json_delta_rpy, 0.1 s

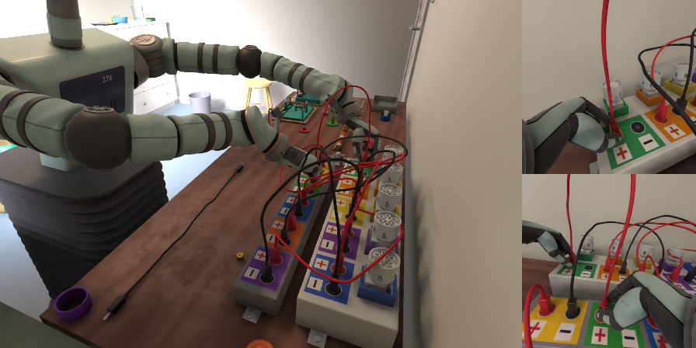R 675 89 62, 19 56 -81, 94 -33 0, 1, tips 13 29 104, 14 47 105, 6 38 53. L 777 184 73, 4 -59 -81, -100 -7 0, 0, tips 14 -32 104, 17 -51 106, 5 -38 52. Base. Camera 798 -531 437, -33 79 -51, 93 38 -1

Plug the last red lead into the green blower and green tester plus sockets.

{"right": {"position": {"x": -0.2, "y": 0.0, "z": -2.1}}}
